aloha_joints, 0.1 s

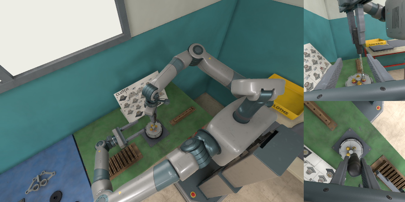R joints 115 -16 -94 89 114 -80 67, 404 247 269, 0 1 -100, -58 82 1, 33. L joints 41 84 -63 101 -6 76 -111, 430 349 231, -5 -100 -3, -100 5 0, 70. Torso joints 712. Base. Camera -1 473 1065, 53 -30 -80, -57 -82 -8
[0.716, 1.471, -1.091, 1.757, -0.099, 1.326, -1.929, 0.55, 1.999, -0.273, -1.641, 1.553, 1.988, -1.393, 1.162, 0.25, 0.712, 0.000, 0.000, 0.000]

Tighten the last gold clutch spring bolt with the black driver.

[0.717, 1.472, -1.090, 1.759, -0.099, 1.326, -1.926, 0.55, 2.040, -0.280, -1.676, 1.548, 2.033, -1.362, 1.398, 0.00, 0.711, 0.000, 0.000, 0.000]
